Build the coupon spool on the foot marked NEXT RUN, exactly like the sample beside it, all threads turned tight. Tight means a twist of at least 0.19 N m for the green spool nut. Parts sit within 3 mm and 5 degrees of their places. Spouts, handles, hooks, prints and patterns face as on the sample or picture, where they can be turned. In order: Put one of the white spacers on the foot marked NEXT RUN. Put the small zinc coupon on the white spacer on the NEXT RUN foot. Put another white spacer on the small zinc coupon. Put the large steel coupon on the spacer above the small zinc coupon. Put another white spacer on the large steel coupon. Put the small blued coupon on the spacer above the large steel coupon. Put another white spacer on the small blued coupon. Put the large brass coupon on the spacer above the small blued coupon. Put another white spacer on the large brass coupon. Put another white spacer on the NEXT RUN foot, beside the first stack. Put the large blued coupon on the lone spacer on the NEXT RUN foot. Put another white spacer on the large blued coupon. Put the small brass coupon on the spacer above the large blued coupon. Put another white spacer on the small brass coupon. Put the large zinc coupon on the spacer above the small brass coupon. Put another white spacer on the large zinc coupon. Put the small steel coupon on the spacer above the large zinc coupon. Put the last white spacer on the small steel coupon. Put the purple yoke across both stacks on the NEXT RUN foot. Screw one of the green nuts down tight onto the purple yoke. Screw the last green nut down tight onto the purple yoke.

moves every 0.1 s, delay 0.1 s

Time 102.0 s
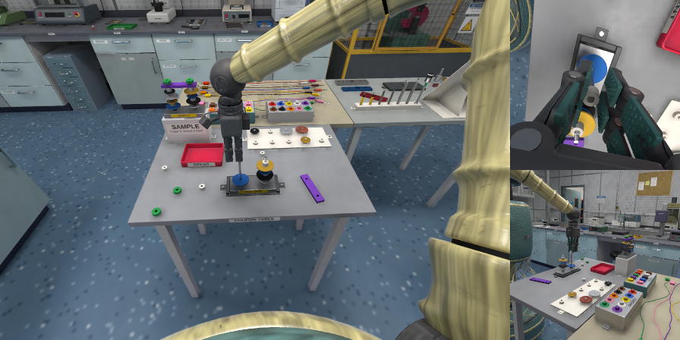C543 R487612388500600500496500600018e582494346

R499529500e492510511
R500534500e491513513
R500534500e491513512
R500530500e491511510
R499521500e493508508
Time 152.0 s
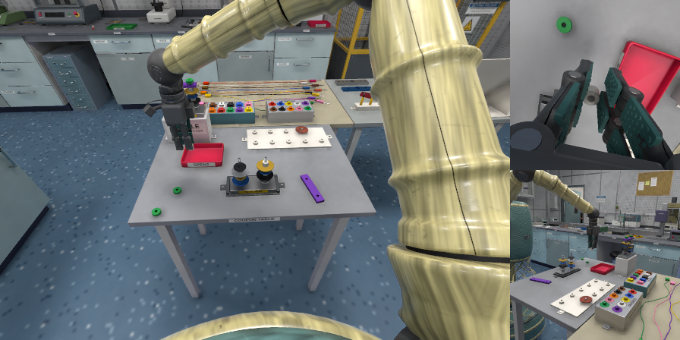C543 R450609400499600501496499600018e548501356

R551492485e546486487
R551492485e546488486
R550493485e546490486
R546498486e542495487
R542503488e536498489
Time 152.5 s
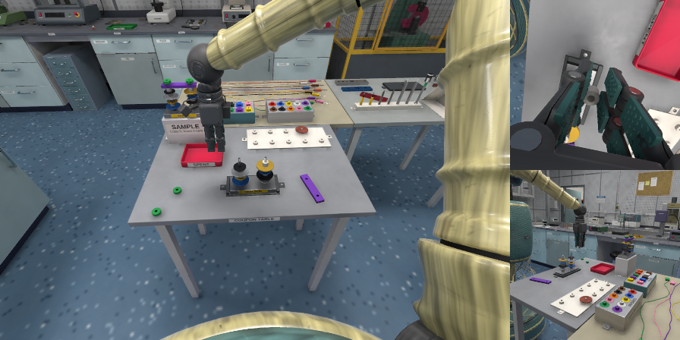C543 R477605391499600501496499600018e573494348

R528509492
R514511496
R505509499
hold
hold
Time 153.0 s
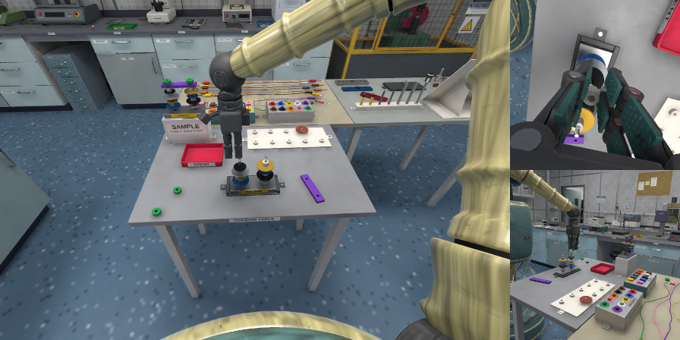C543 R487609388500600500496500600018e584494345

hold
hold
R499501499
R499502499
R500504499
R500505500
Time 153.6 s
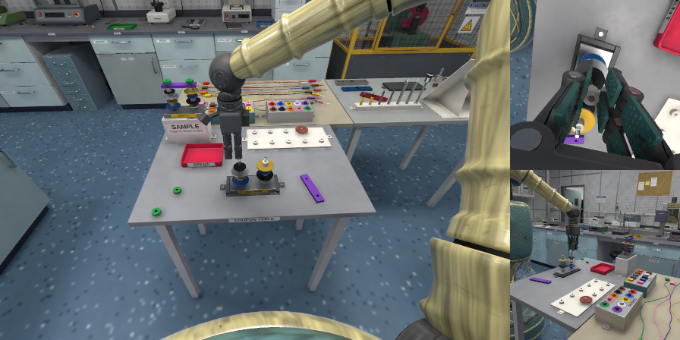C543 R487609388500600500496500600018e584494345

R500505500
R500505500
hold
hold
hold
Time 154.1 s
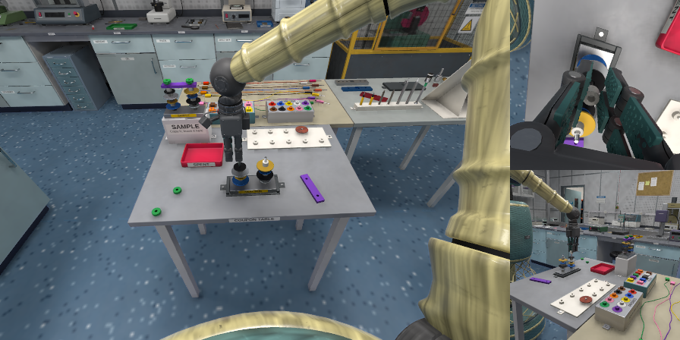C543 R487612388500600500496500600018e583494346

R499508500
R499515500
R500516500
R500512499500500500517e498506505
R499507499e499505504
